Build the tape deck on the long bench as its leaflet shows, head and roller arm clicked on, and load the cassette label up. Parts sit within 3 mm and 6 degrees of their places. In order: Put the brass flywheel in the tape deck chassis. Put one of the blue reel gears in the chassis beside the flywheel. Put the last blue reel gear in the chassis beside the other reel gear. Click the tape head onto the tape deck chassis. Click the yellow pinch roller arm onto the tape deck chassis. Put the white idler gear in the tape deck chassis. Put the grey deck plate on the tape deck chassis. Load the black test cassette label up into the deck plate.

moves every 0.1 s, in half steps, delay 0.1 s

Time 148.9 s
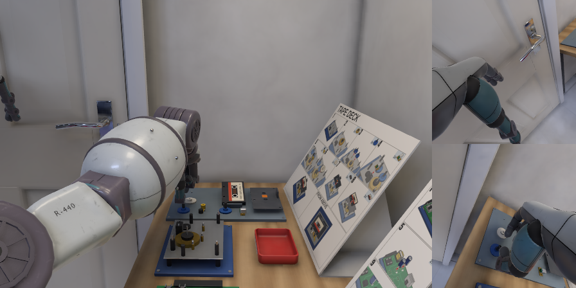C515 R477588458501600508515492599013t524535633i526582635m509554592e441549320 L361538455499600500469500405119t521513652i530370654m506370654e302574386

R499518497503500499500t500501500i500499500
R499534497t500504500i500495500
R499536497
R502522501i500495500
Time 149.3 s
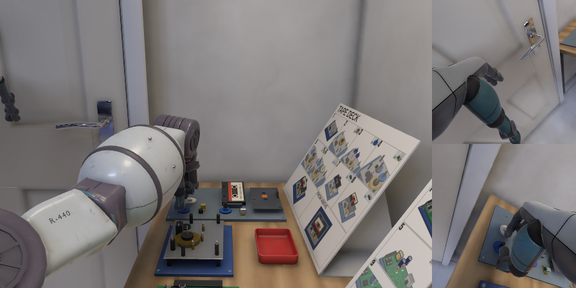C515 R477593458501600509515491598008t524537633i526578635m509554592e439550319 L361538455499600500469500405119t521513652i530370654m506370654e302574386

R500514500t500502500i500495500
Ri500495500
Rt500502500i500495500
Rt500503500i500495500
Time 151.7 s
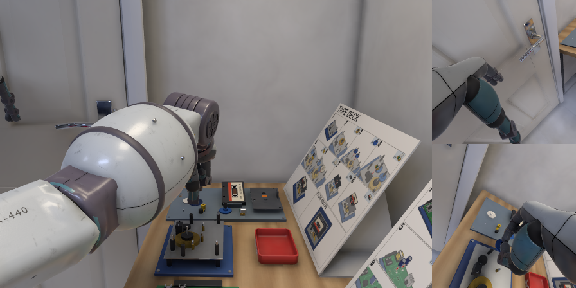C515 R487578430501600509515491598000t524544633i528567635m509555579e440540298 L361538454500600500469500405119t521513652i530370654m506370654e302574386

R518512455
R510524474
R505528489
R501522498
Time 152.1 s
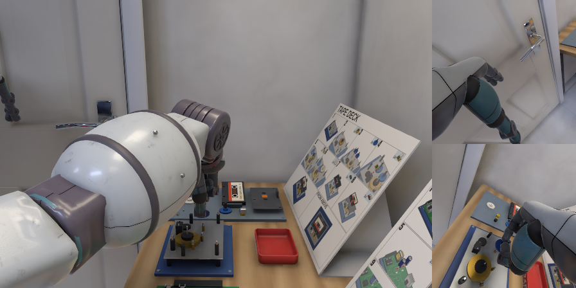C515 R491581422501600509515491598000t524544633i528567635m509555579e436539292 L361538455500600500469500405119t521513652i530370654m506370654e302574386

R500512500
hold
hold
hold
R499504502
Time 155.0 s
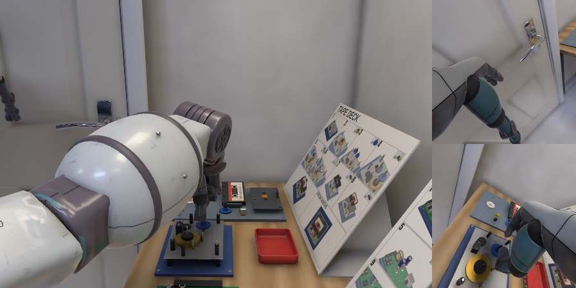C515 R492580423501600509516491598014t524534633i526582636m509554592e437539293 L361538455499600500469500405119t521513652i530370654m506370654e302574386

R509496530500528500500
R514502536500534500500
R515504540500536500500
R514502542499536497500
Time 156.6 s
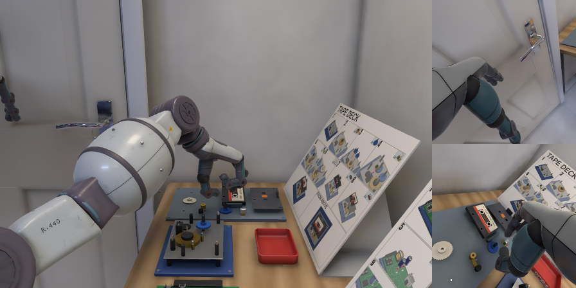C515 R503585455507600504589491544014t524534633i526582636m509554593e425564339 L361538455499600500469500405119t521513652i530370654m506370654e302574386

R502514507501506498500
R499506502500502500500
hold
hold
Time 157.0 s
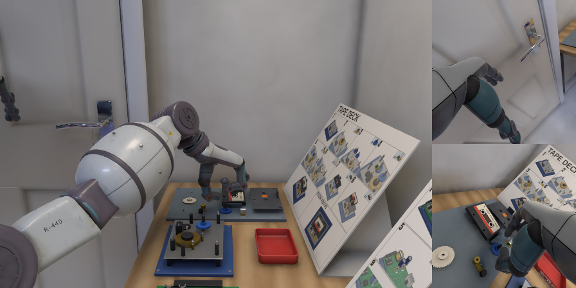C515 R504588456508600504591491541014t524534633i526582636m509554593e424565343 L361538455499600500469500405119t521513652i530370654m506370654e302574386

R500508500500506500500t500501500i500498500
R502516501500514500500t500504500i501495500
R502522501500514500500i501495500
R502522501500512500500t500504500i501495500
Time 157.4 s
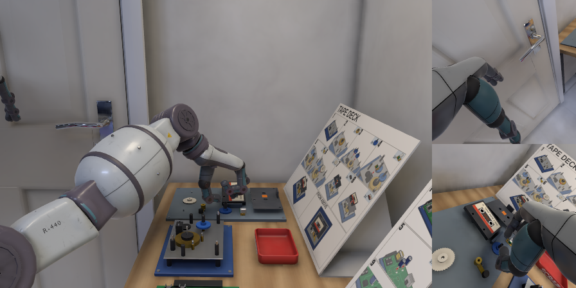C515 R504591456508600504594491534009t524537633i526578636m509554593e421566346 L361538455499600500469500405119t521513652i530370654m506370654e302574386

R500524500i500495500
R500520500i500495500
R501512498t500502500i501495500
Rt500503500i501495500
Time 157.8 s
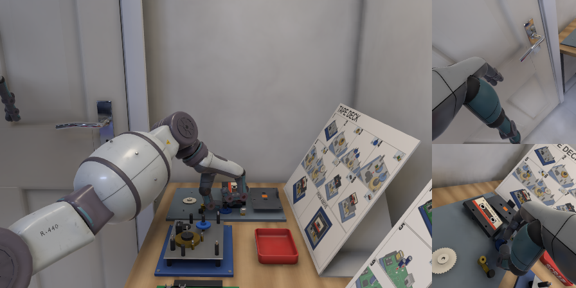C515 R504595456508600503595492531003t524540633i527572636m509554593e419567346 L361538455499600500469500405119t521513652i530370654m506370654e302574386

Rt500504500i501495500
Rt500505500i500495500
R502502501t500504500i500496500
Rt500500499i500499499
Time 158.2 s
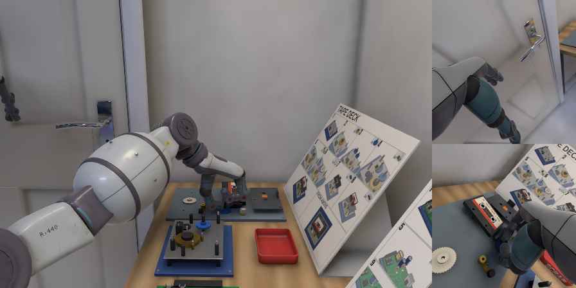C515 R504595456508600504595491531000t524543634i527568636m509554593e419567346 L361538455499600500469500405119t521513652i530370654m506370654e302574386

Rt501502498i501497498m500500498
Rt501504497i501496497m500499496
Ri501495497
Rt500506498i501495498m500500496
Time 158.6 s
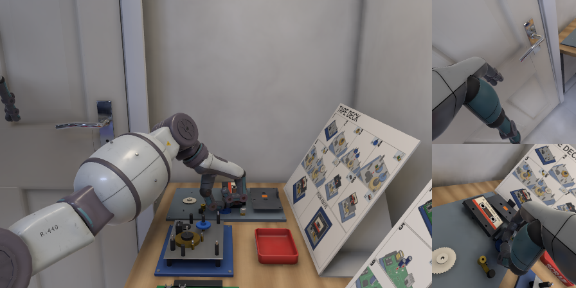C515 R504595456508600503595491531000t525543633i528567635m509554590e419567346 L361538455499600500469500405119t521513652i530370654m506370654e302574386

R500498500m500500496
R498486499m500500496
R499472497m500500496
R499456491500496500500
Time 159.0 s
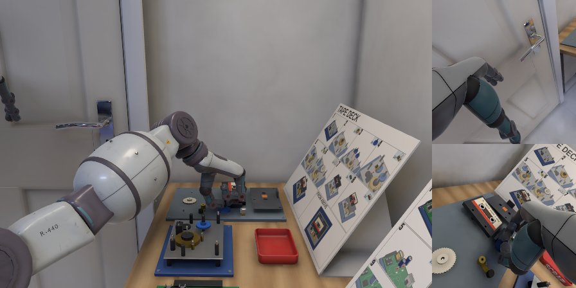C515 R504592456508600504595491531000t524544633i528567636m509554585e420567346 L361538455499600500469500405119t521513652i530370654m506370654e302574386

R495448482498490499500m500500496
R490446464500486500500
R485448447499482502500m500501497
R486464450499476502500
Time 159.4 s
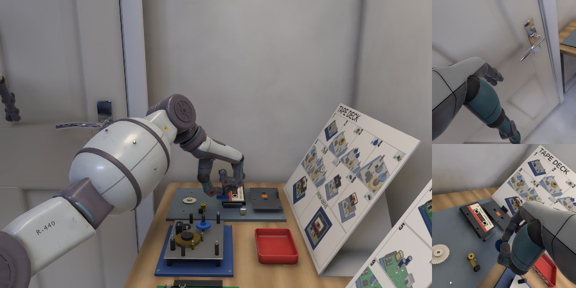C515 R502582450508600504592491539000t524544633i528567636m509554581e422565341 L361538455500600500469500405119t521513652i530370654m506370654e302574386

R488484457499468502500
R488496452499466502500m500501499
R485496441502464501500
R483496434502464501500
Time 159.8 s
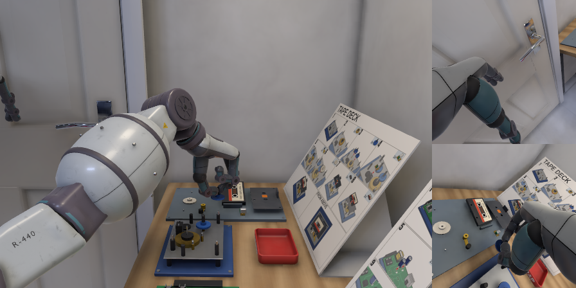C515 R499579440507600505580491559000t524544633i528567636m509555579e425562325 L361538455500600500469500405119t521513652i530370654m506370654e302574386

R479496433501464503500
R481496433501464503500
R482498436501466503500
R485500441501466503500
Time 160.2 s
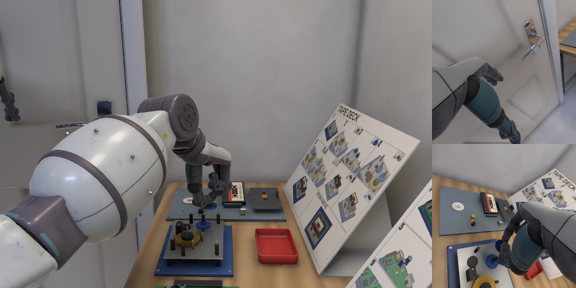C515 R495578425506600507562491578000t524544633i528567636m509556579e426554304 L361538455500600500469500405119t521513652i530370654m506370654e302574386

R488500450499468502500
R492498464499472502500
R493502475501478503500
R493508475501488503500
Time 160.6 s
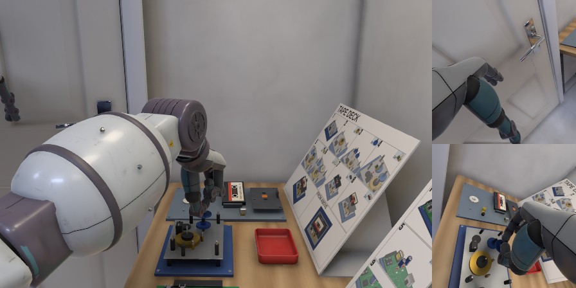C515 R492578416504600508543491590000t524544633i528567636m509556579e427544289 L361538455500600500469500405119t521513652i530370654m506370654e302574386

R492516472499496502500
R494522479
R499524491
R501520498
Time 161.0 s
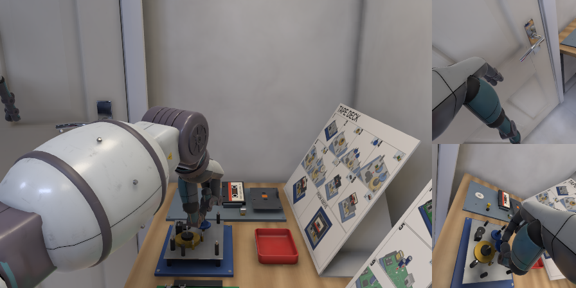C515 R491582411503600508540491591000t524544633i528567636m509556579e425543284 L361538455500600500469500405119t521513652i530370654m506370654e302574386

R502512501
R499504502
hold
hold
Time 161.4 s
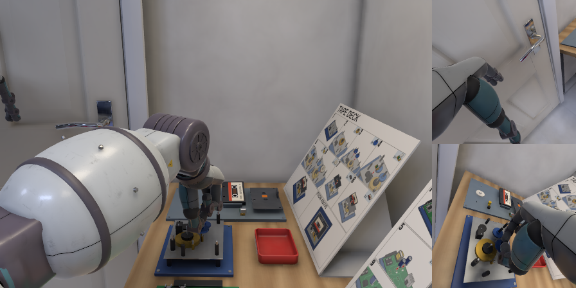C515 R491584412503600508540492591000t524544633i528567636m509556579e424543285 L361538455499600500469500405119t521513652i530370654m506370654e302574386

Rt502504499i501494497
hold
R501504498
R503508499
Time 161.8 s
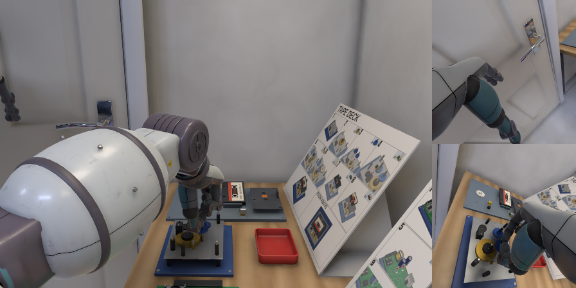C515 R491584412503600508540491591000t525544633i528566635m509556579e424543285 L361538455499600500469500405119t521513652i530370654m506370654e302574386

R502510501
R503510503
R502514501
R500516500
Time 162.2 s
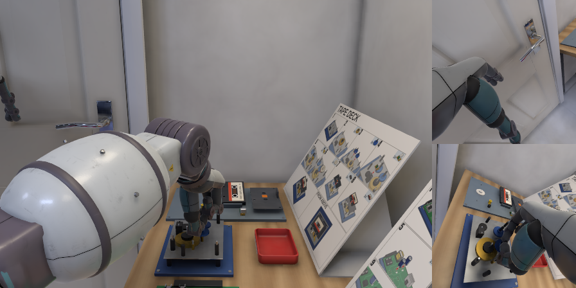C515 R491585412503600508540491591000t525544633i528566635m509556579e424543285 L361538455499600500469500405119t521513652i530370654m506370654e302574386

R500514500
hold
hold
R500502500t501504498i500497498
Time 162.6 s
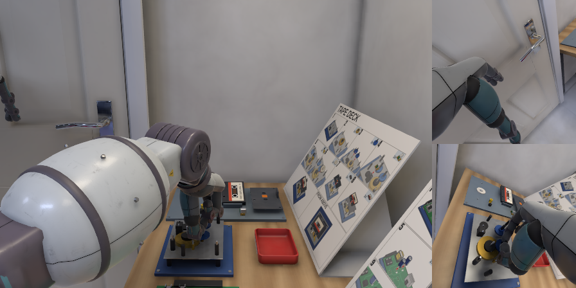C515 R491587412503600508540491591000t525544633i528566635m509556579e424544285 L361538455499600500469500405119t521513652i530370654m506370654e302574386

R500500500t500501499i500499499
Rt500499500i501500500
Ri501500500
Rt500499500i500501500
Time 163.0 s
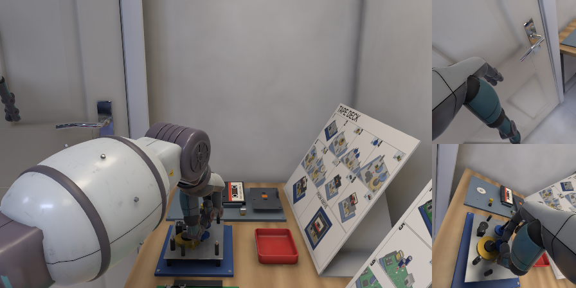C515 R491587412503600508540492591000t525542633i529567635m509556579e424544285 L361538455499600500469500405119t521513652i530370654m506370654e302574386

Rt500499500
Rt500497500i499503500
Rt500493500i498509500m500499504
R500496500t500494500i498510500m500499508
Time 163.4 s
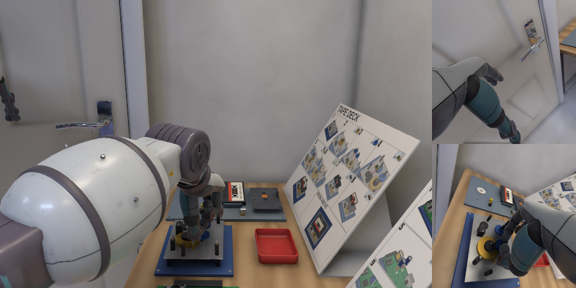C515 R491587412503600508540492591004t524539633i528571635m509555580e424544285 L361538455499600500469500405119t521513652i530370654m506370654e302574386

R500490500t500498500i499506500m500498509
R500476500t500501500m500500508
R500462500t500503500m500500506
R500454500
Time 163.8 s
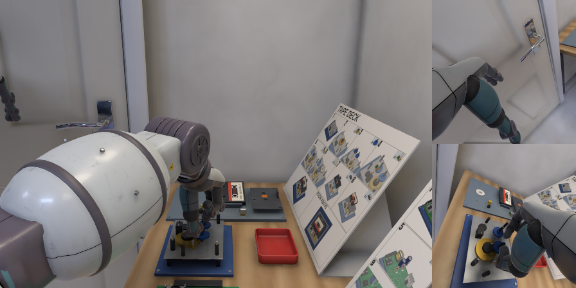C515 R491584412503600508540491591008t524537633i527577635m509554590e424543285 L361538455499600500469500405119t521513652i530370654m506370654e302574386

R500456500
R500466500
R499478502
R502490501
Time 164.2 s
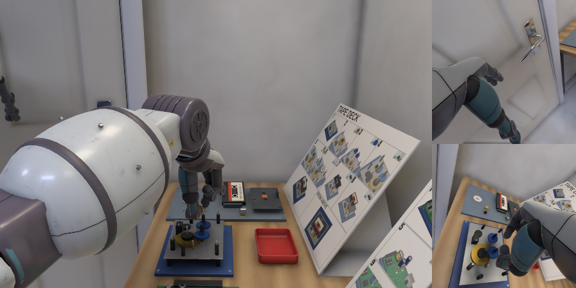C515 R491575412503600508540491591007t524539633i527577635m509554592e427541284 L361538455499600500469500405119t521513652i530370654m506370654e302574386

R502496501
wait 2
Rt500499502i499502503
Rt500492509i497512512
Rt500475519i495531519
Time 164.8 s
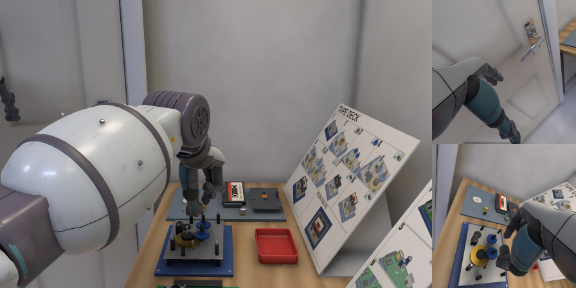C515 R491574412503600508540492591007t524539633i527578636m509554592e428540284 L361538455499600500469500405119t521513652i530370654m506370654e302574386

Rt501457518i496543514
Rt499461509i499536504
Rt497473499i500517498
Rt497488497i501506498
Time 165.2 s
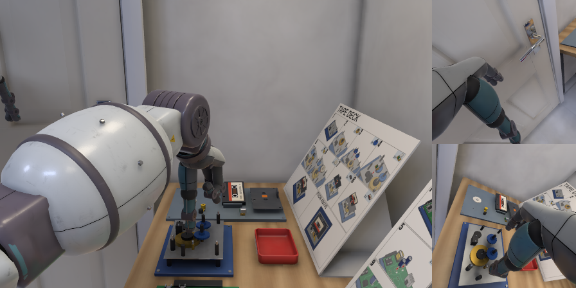C515 R491575412503600508540492591075t524495654i522626654m509554592e428540284 L361538455499600500469500405119t521513652i530370654m506370654e302574386

Ri500505499
hold
R501500503t499508501i499496500
R507500511500496500500t500512501i500489501
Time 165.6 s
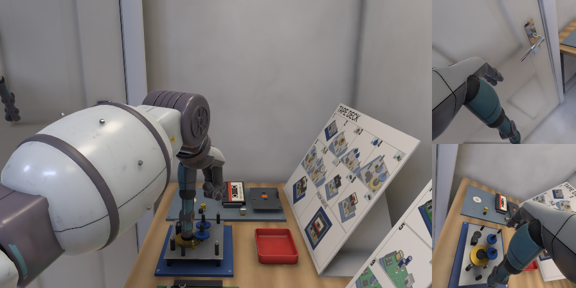C515 R491575412503600508540492591084t522487652i522628653m509554592e428540284 L361538455499600500469500405119t521513652i530370654m506370654e302574386

R512502521500494500500t500514501i500487501
R516502528500494500500t500512500i500489500
R519502533500492500500t500511500i500490500
R522502538500490500500t500511500i500490500
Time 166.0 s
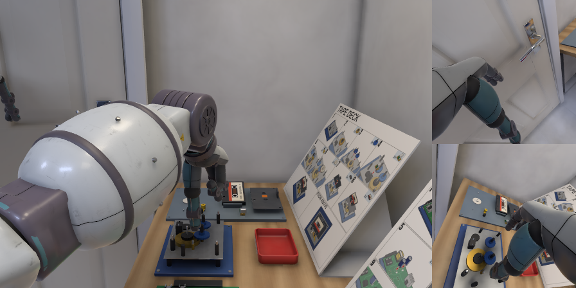C515 R494575416503600508537492593062t522502653i522614654m509554592e432539287 L361538455499600500469500405119t521513652i530370654m506370654e302574386

R522502543500490500500t500511500i500489500
R524500543500490500500t500511500i500489500
R524500543500490500500t500511500i500489500
R526502544500490500500t500510500i500489500
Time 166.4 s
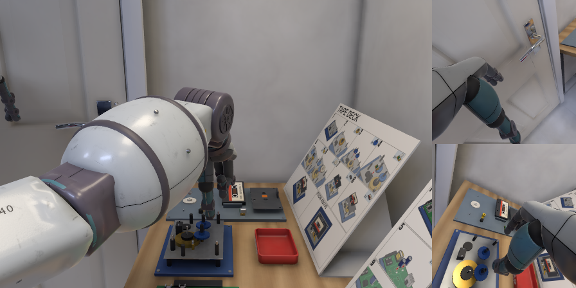C515 R498575425502600508530492595042t522515653i522600654m509554592e441537295 L361538455499600500469500405119t521513652i530370654m506370654e302574386

R526504544500490500500t500509500i501489500
R524502543500490500500t500509500i501489500
R524502543500488500500t500509500i501490500
R524502545500488500500t500509500i500497500
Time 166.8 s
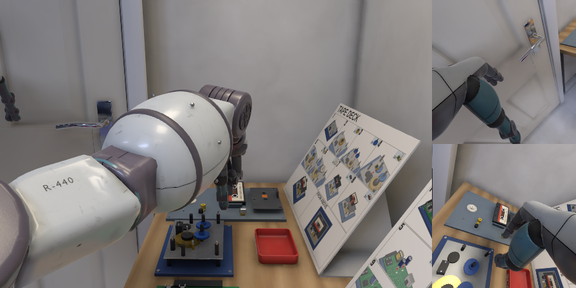C515 R504576435501600507521493598021t521528653i523585654m509554592e451533306 L361538455499600500469500405119t521513652i530370654m506370654e302574386

R524502543500488500500t500504500i500497500
R524504539500486500500t500503500i500497500
R525506535500486500500t500499500i500501500
R523510532t500508498i501494498m500500499
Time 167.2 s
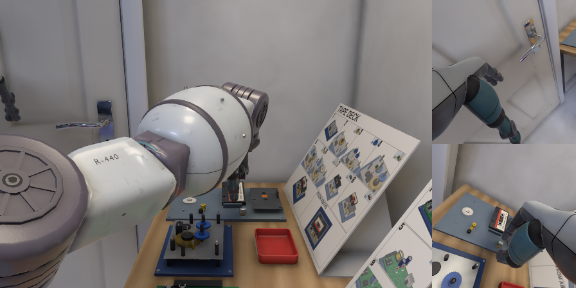C515 R509576443500600506512494599013t522534653i523581654m509554592e456531314 L361538455499600500469500405119t521513652i530370654m506370654e302574386

R521516527502496501500t500501500i500500501m499500501
R519520520t500502500i500499500
R517522514t501513497i502488497m500500498
R514522509501498498500t500500501i500499500m500501500
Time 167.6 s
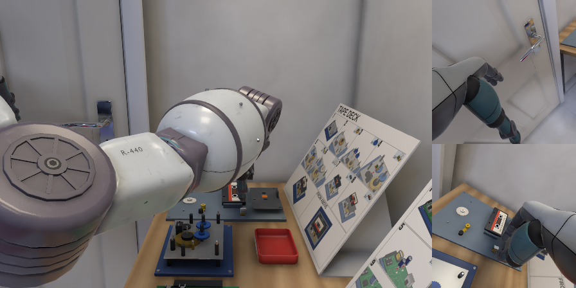C515 R514580449499600507508493599009t522537653i523580655m508554593e459531322 L361538455499600500469500405119t521513652i530370654m506370654e302574386

R511522505t501507498i501493498m500500499
R510518503t499493502i499507502m500500502
R508514500
R506510500i499506502m500500501
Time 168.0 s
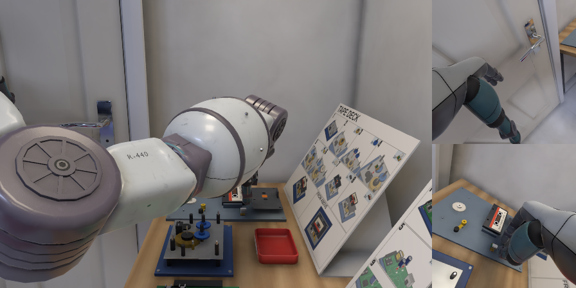C515 R516584451500600507507493600000t522543652i524573653m508554592e459532325 L361538455499600500469500405119t521513652i530370654m506370654e302574386

R502506501500498500500
hold
hold
R493516510501506498500t500501500i500498500
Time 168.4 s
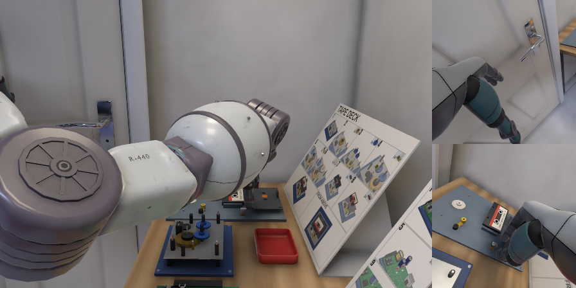C515 R517586451500600507506493600009t521538653i523579655m508554593e459533326 L361538455499600500469500405119t521513652i530370654m506370654e302574386

R486532519501508498500
R488538513500506500500
R496530505
R498520499
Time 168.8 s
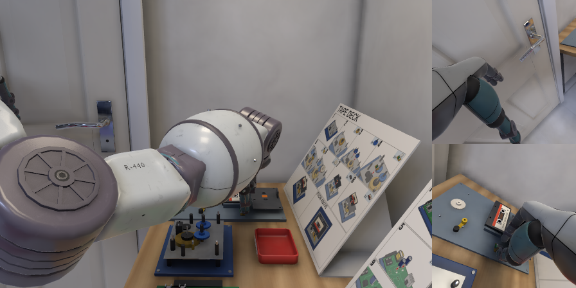C515 R515592454500600507510493599007t521539653i524577655m508554593e456536328 L361538455499600500469500405119t521513652i530370654m506370654e302574386

hold
hold
hold
Rt500501500i500498500
Rt500504500i500495500
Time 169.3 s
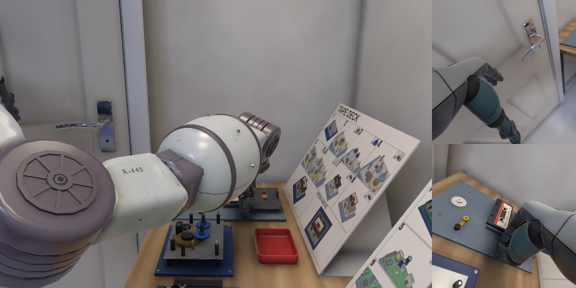C515 R515593453500600507510493599006t521540653i524577655m508554593e456536328 L361538455499600500469500405119t521513652i530370654m506370654e302574386

hold
Rt500505500i500494500
Rt501505500i501494500
Rt500505500i501494500
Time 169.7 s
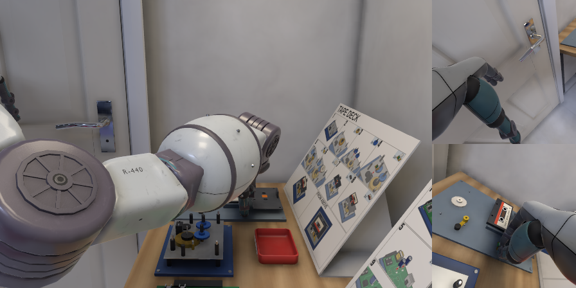C515 R515593453500600507510493599000t521543653i524572655m508554593e456536327 L361538455499600500469500405119t521513652i530370654m506370654e302574386

Rt501503499i501496499
Rt501508497i501492497m500500497
Rt501514495i502487494m500499496
Rt501515495i502486495m500499496
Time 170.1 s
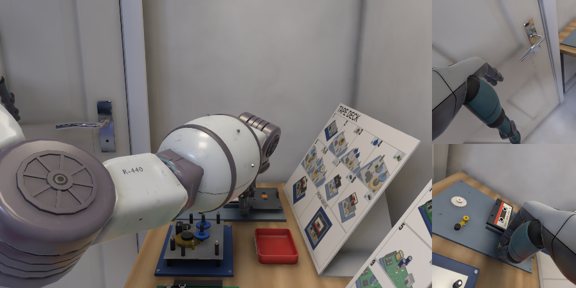C515 R515593453500600507510493599000t521544653i524569655m508554591e456536327 L361538455499600500469500405119t521513652i530370654m506370654e302574386

Rm500500496
Rm500500496
Rt502514496m500500496
Rm500500496
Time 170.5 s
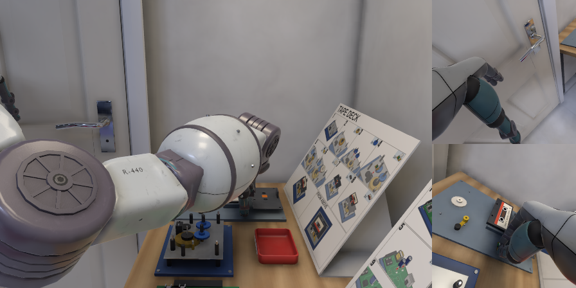C515 R515593453500600507510493599000t521545653i524569655m508554586e456536328 L361538455500600500469500405119t521513652i530370654m506370654e302574386

hold
R502500501m500500496
R500488500
R500472500500502500500m500501497
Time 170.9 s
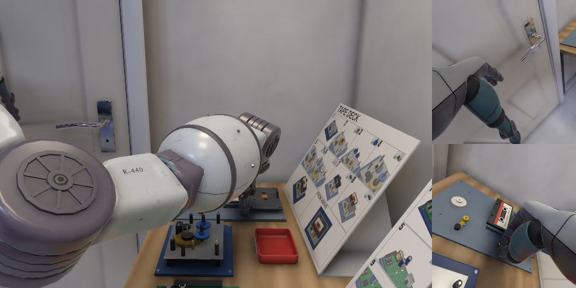C515 R515593453500600507510493599000t521545653i524569655m508554582e456536328 L361538455499600500469500405119t521513652i530370654m506370654e302574386

R496460499500512500500
R490460497500520500500
R489472496500528500500t503514496m500501499
R490486497500534500500e479522487
